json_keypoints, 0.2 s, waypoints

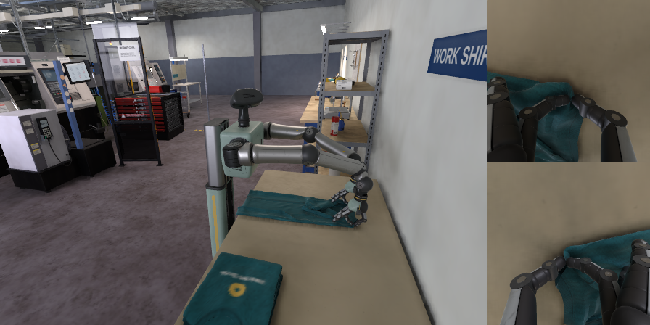R 667 -125 17, -12 0 -99, -99 3 12, 0, tips 0 -14 141, 23 96 135, 0 4 138, -23 92 138. L 665 79 18, -12 0 -99, 99 -3 -12, 1, tips 0 13 141, 23 -96 135, 0 -5 139, -23 -95 136. Base. Camera 469 -1366 822, -27 89 -36, 96 28 -3
{"right": {"points": [680.6, -125.2, 136.6, 676.7, -125.7, 16.2, 656.9, -125.1, 18.5], "thumb": [0.0, -13.7, 140.5], "index": [23.0, 95.5, 135.0], "middle": [0.0, 3.5, 138.2], "ring": [-23.0, 91.8, 138.0]}, "left": {"points": [679.4, 79.9, 137.1, 675.1, 79.2, 16.8, 654.5, 79.7, 19.3], "thumb": [0.0, 13.4, 140.6], "index": [23.0, -95.7, 135.2], "middle": [0.0, -5.1, 138.6], "ring": [-23.0, -94.6, 135.6]}, "base": [0.0, 0.0, 0.000]}

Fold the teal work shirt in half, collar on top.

{"right": {"points": [676.3, -126.7, 135.7, 673.1, -125.8, 15.3, 653.2, -125.2, 17.5], "thumb": [0.0, -1.7, 137.5], "index": [23.0, 88.5, 140.0], "middle": [0.0, -7.5, 135.2], "ring": [-23.0, 90.5, 139.2]}, "left": {"points": [674.4, 80.3, 136.3, 670.2, 79.8, 15.9, 650.3, 80.2, 18.3], "thumb": [0.0, 0.4, 136.6], "index": [23.0, -89.7, 139.2], "middle": [0.0, 8.9, 134.6], "ring": [-23.0, -87.6, 139.6]}, "base": [0.1, 0.0, 0.000]}
